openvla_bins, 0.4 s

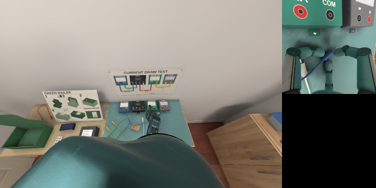R 140 222 878, 45 27 85, 82 26 -52, 25, tips 0 -21 136, 18 11 137, -18 10 136. Base. Head 31 54. Camera 848, 0 -58 -81

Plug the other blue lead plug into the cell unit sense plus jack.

128 128 128 128 128 128 20 128 132 128 124 126 128 130 126 128 128 128 128 128 128
